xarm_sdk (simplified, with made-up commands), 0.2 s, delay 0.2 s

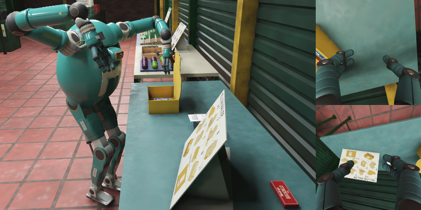R 464 -484 1135, 47 0 -88, -33 93 -17, 67, tips 0 -43 146, 12 41 147, -12 41 147. L 370 314 920, 14 0 -99, 0 100 0, 68, tips 0 44 146, 12 -42 147, -12 -42 147. Base. Camera 1136 -1352 1410, -43 82 -37, 89 45 -1
right.set_servo_cartesian([464.3, -483.9, 1134.6, -169.1, 26.1, -155.8])
right.set_gripper_position(452)
right.move_thumb(0.0, -42.8, 145.5)
right.move_index(11.5, 41.3, 146.7)
right.move_middle(-11.5, 41.4, 146.7)
left.set_servo_cartesian([370.1, 314.3, 920.0, -179.8, 7.8, 179.8])
left.set_gripper_position(461)
left.move_thumb(0.0, 43.5, 145.6)
left.move_index(11.5, -41.5, 146.5)
left.move_middle(-11.5, -42.3, 146.7)
base.move(0.0, 0.0, 0.0)

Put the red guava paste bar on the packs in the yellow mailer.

right.set_servo_cartesian([464.3, -484.5, 1134.4, -169.2, 26.1, -155.8])
right.set_gripper_position(453)
right.move_thumb(0.0, -42.6, 145.5)
right.move_index(11.5, 41.7, 146.7)
right.move_middle(-11.5, 42.1, 146.5)
left.set_servo_cartesian([370.1, 313.8, 920.3, -179.8, 7.8, 179.8])
left.move_thumb(0.0, 43.4, 145.5)
left.move_index(11.5, -41.8, 146.5)
base.move(5.6, -27.4, 2.1)
